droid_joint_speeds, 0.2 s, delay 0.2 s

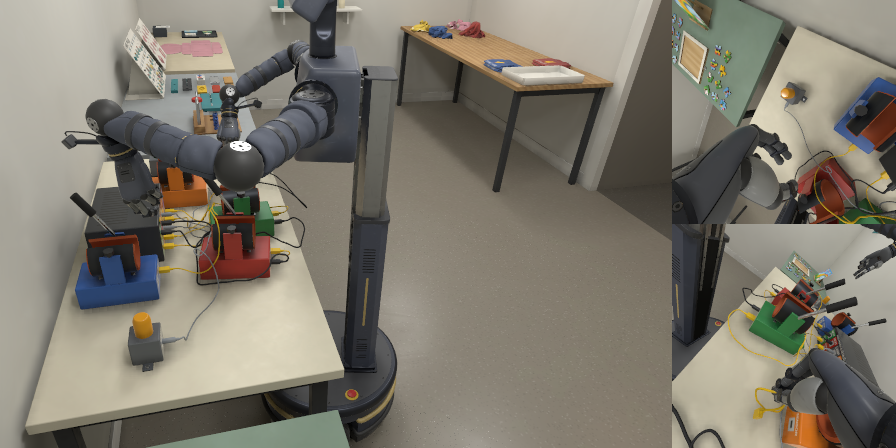R joints 67 80 -93 112 -65 54 101, 363 -297 952, 1 0 -100, -7 100 0, 0, tips 15 44 125, 24 48 125, 6 49 126, -10 43 57, -22 42 52. L joints 88 70 -79 96 -81 112 -64, 441 372 1133, -24 -62 -74, 13 -78 61, 29, tips 15 -25 124, 23 -68 126, 6 -69 125, -10 -40 66, -22 -39 59. Torso joints 798. Base. Camera 45 1410 1711, -3 -85 -52, -100 1 4

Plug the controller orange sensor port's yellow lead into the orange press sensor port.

[-0.17, 0.07, -0.09, 0.09, -0.07, -0.21, -0.09, 1.00, 0.000, 0.000, 0.000, 0.000, 0.000, 0.000, 0.000, 0.000, 0.000, 0.000, 0.000, 0.000, 0.000, 0.000, 0.000, 0.00, 0.00, 0.00, 0.00, 0.00, 0.00, 0.00, 0.70, 0.000, 0.000, 0.000, 0.000, 0.000, 0.000, 0.000, 0.000, 0.000, 0.000, 0.000, 0.000, 0.000, 0.000, 0.000, 0.000, 0.000, 0.000, 0.00]
